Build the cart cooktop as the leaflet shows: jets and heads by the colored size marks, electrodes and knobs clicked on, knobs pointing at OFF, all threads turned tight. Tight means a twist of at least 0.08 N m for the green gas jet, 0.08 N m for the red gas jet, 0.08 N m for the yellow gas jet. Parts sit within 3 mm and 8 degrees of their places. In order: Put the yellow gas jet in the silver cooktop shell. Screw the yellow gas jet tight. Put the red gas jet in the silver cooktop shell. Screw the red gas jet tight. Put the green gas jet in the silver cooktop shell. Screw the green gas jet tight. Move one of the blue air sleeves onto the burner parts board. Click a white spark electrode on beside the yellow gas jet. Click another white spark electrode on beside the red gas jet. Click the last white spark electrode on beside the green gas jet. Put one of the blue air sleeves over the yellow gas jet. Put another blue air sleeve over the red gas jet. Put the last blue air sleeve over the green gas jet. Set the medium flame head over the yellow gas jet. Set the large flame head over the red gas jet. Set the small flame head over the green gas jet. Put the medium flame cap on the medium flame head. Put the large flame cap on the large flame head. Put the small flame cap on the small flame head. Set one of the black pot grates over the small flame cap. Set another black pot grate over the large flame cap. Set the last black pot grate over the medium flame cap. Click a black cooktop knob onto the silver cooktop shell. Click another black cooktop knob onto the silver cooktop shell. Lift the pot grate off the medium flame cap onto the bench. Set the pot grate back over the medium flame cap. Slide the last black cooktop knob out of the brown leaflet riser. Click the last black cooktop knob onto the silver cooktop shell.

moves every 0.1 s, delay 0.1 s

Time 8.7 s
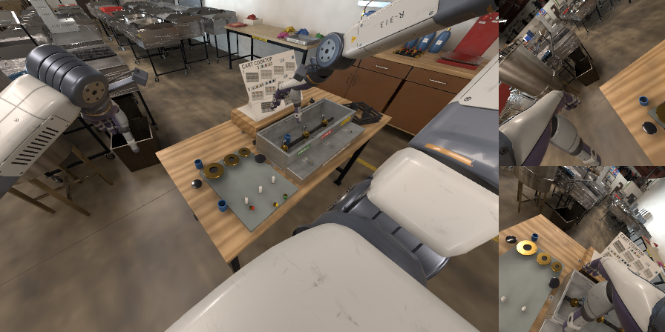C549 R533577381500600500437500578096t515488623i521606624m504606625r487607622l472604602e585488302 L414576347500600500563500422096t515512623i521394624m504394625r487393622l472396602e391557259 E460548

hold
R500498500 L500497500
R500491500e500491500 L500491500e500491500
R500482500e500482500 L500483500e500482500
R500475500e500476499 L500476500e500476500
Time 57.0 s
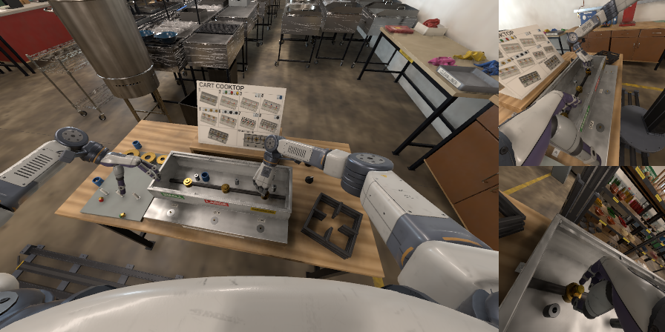C552 R519666344500600500464500407014t515526624i515567625m507542572r490540565l478539558e574588310 L403628331523587456411500454096t515512623i521394624m504394625r487393622l472396602e366578264 E500552

R500499500500446499500l501500501
R500500500500448499500t500506500i501496501m500501502
R501500500500456499500e478493505
R501500500500467499500t500506500i501495500
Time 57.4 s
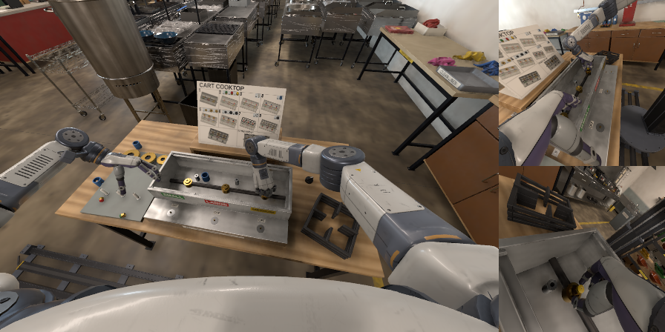C552 R519666344499600500536501407011t515529625i515566626m506543574r490540566l479539559e559585314 L403629331523587456411500454096t515512623i521394624m504394625r487393622l472396602e367578264 E500552

R501500501500481499500t500502499i500497499
R500501500500493499500t500510497i501489497m500500499r500500499l500500499
Rt502521492i503479492m500500497r500500497l500500497
R500500500500503499500t503531486i505469485
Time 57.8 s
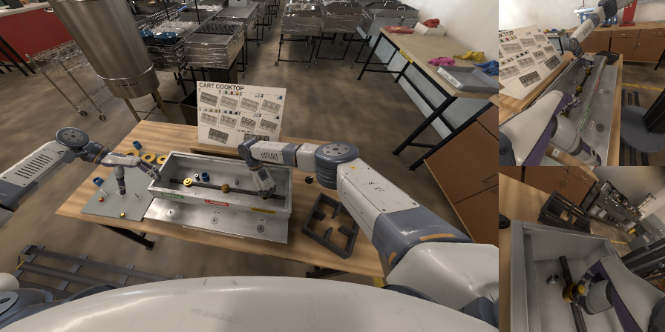C552 R519666344500600500557500418004t515534624i516561625m506543574r490540565l479539559e555583315 L403628331523587456411500454096t515512623i521394624m504394625r487393622l472396602e366578264 E500552

R500500500500521500500t504533484i506468483m500500497r500500497
R500500500500541500500i506469484m500500497r500500497l501501498
R501500500500551500500t505531486m500500497l501501498e524506497
R500500500500552500500t505529487i505472486m500500497r500500497l501501498
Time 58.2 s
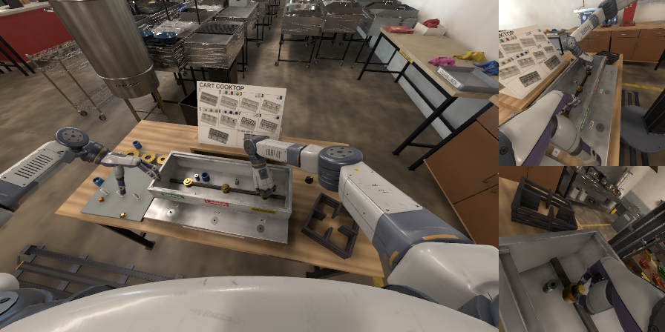C552 R519666344501600500522500402002t514535623i516560625m506543570r490540562l479540556e558585314 L403628331523587456411500454096t515512623i521394624m504394625r487393622l472396602e367578264 E500552

R500500500500553501500t505526488i505474488m500500497r500500497l500500498
R500500500501553501500t504523490i504477490m500500497l500500498e548507488
R500500500501553501500t503521492i504480492m500500497r500501497l500500498
R500500500500552500500t502519493i503481493m500500497l500501498e551504482
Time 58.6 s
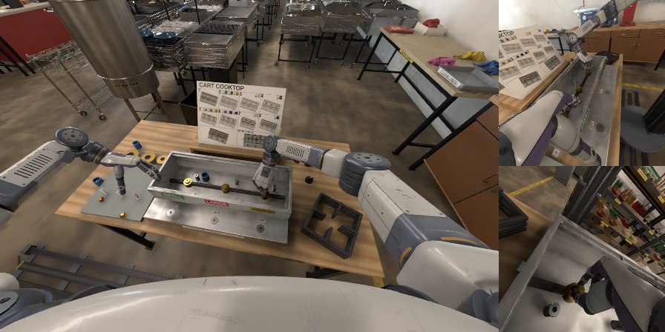C552 R519666344501600500457500410002t516535624i516560625m506544567r490540559l479540553e573587311 L403628331523587456411500454096t515512623i521394624m504394625r487393622l472396602e366578264 E500552

R501500499500553501500
R500500499501551501500t503514495i500485494
R500499500500544501500t501505499i501495499m500500501e537498481
R499499500500533501500t500499500i502501500r500500501l500499501
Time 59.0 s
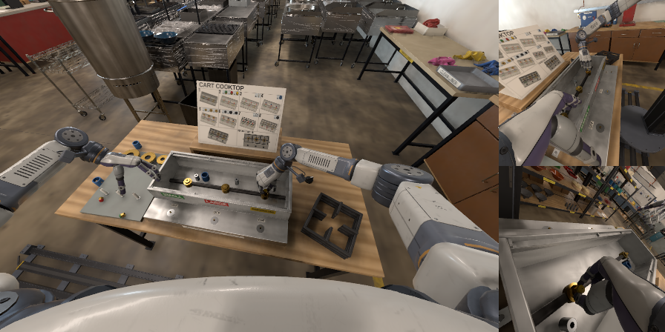C552 R519666344501600500405501470003t514534624i518560625m506544564r491541557l479541552e593589302 L403628331523587456411500454096t515512623i521394624m504394625r487393622l472396602e366578264 E500552

R499499500500518501500t500497500i501503500
Rt500496500i501505500
R500500500500501500500t501494500i499507500m500500504r500499503l501499502
Ri497504500m500500506r500498503l501498503
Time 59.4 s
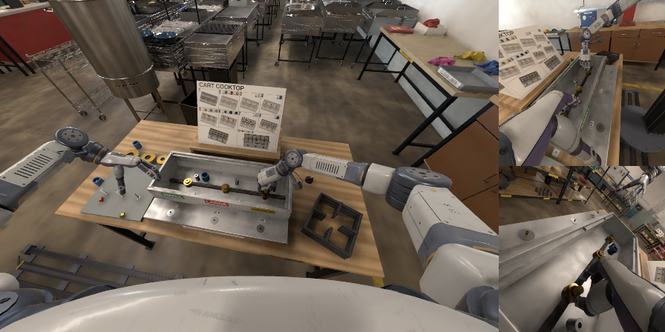C552 R519665344500600500400500492008t514531624i519563625m506544565r491541558l478540552e600588299 L403628331523587456411500454096t515512623i521394624m504394625r487393622l472396602e366578264 E500552

Rt501497500m500500506r500500506l500499505
Rm500500505r499500504
Ri499500500m500500502
R500500500500489499500i499500500m500500502r500500502l500500502
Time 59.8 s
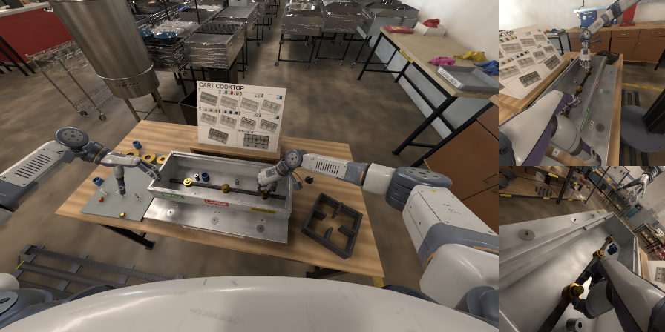C552 R519665344500600500400500493014t515526624i516567625m506543572r490540564l478539557e600588299 L403628331523587456411500454096t515512623i521394624m504394625r487393622l472396602e366578264 E500552

R500501500500469499500m500500502r500500502
R500500501500453500500
R499500500500447500500e454498524
R499499500500446500500
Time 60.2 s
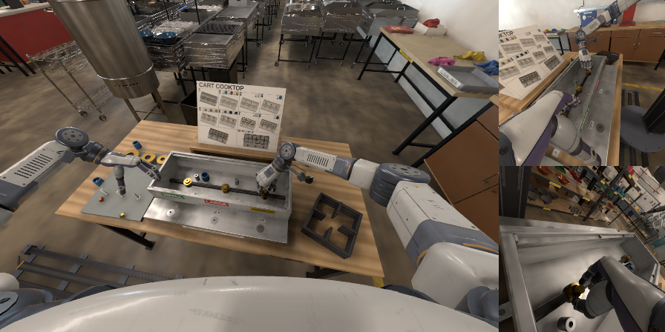C552 R519666344500600500414500449014t515526624i515567625m506543574r490540565l478539559e592589303 L403628331523587456411500454096t515512623i521394624m504394625r487393622l472396602e366578264 E500552

R499499500499446499500
R500499500499446499500
R500500500500446499500e450490514
R500500500500447499500l501500501
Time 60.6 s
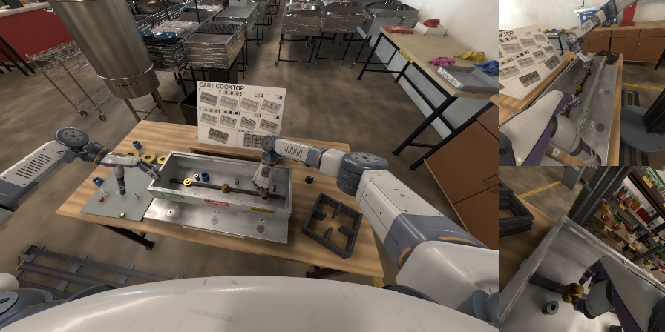C552 R519666344499600500473500404014t515526624i515567625m506543574r490540566l478539559e572588311 L403628331523587456411500454096t515512623i521394624m504394625r487393622l472396602e366578264 E500552

R500500501500447499500
R500500500500451499500t500504500i500496500
R501500500500461499500
R501500500500474499500i500496500e491493503
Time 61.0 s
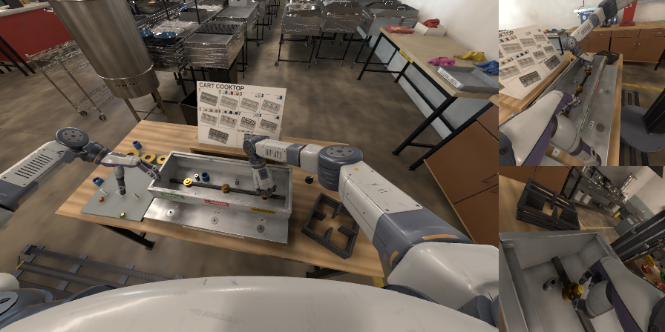C552 R519666344499600500542500409012t515528624i515566625m506543574r490540566l479539560e557584314 L403628331523587456411500454096t515512623i521394624m504394625r487393622l472396602e367578264 E500552

Rt500503500i500495500
Rt500503500
Rt500503500
R500501500500511500500t501503499i501494498
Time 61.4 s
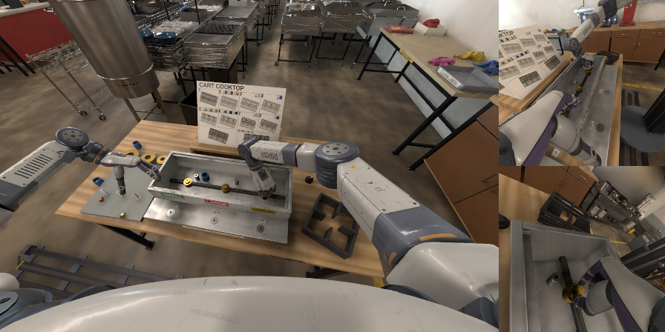C552 R519666344500600500556500417007t515531624i515562626m506543574r490540566l479539560e555582315 L403628331523587456411500454096t515512623i521394624m504394625r487393622l472396602e366578264 E500552

R500501500500531500500t502513496i503485495m500500497r500501498l500500498
R500501500500546500500t502521492i504477490r500500497
R500500501500553500500t502523491i504475489m500500497l501500497e527507496
R501500501500553500500t503527489i505473487m500500497r500500497l501500497
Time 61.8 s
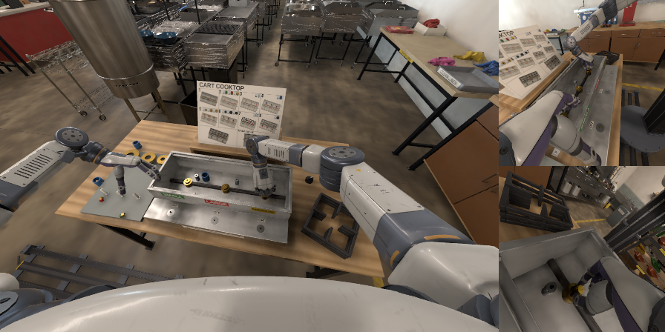C552 R519666344500600500523500403004t515533624i516560625m507543572r490540564l479539558e559585314 L403628331523587456411500454096t515512623i521394624m504394625r487393622l472396602e367578264 E500552

R501500501501553500500t503530487i506470485m500500497r500500497
R501500500501553500500t504531485i505468483m500500497l500500498e550506488
R500500500501553501500t504529486i505470484m500500497r500500497l500500498
R500500501500552501500t504527488i505472486m500500497l500500498
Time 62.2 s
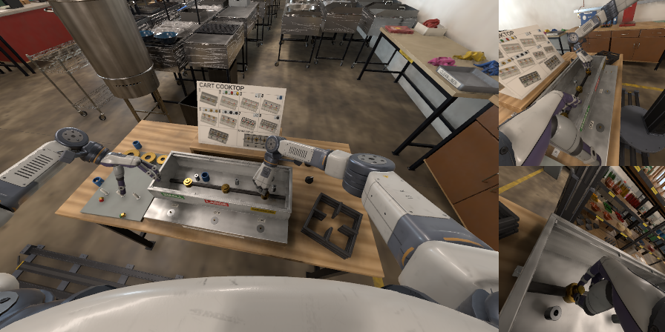C552 R519666344501600500449501414003t515534623i516559625m507544569r490540561l479539555e575588310 L403628331523587456411500454096t515512623i521394624m504394625r487393622l472396602e367578264 E500552

R501500500500553501500t504524490i504474488m500500497r500501497l500501498e550503477
R501499500501548501500t502513496i501486495m500500499r500500499l500500499
R500499500501539501500t499500500i499500500m500500502r500500502l500500501
R500499500501526501500t500498500i500502500m500500502r500500502
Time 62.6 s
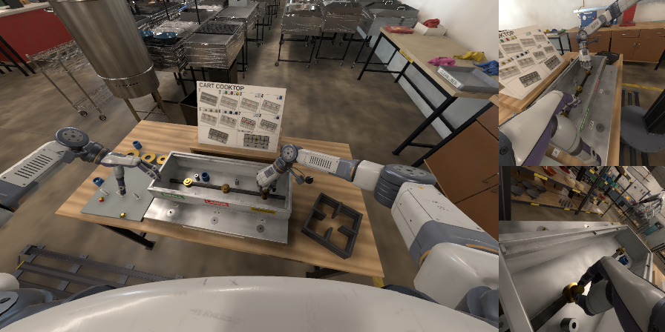C552 R519666344501600500403501476004t515534623i516560625m507544566r490540558l479540553e594589302 L403628331523587456411500454096t515512623i521394624m504394625r487393622l472396602e366578264 E500552

Rt500496500i501504500
R500500500500492500500t500495500i500505500m500500502r500500502l500500502
R500500500500469499500t500495501i499505500m500499503l500500503e478500514
R499500500500453500500i499503500m500500505r500500502
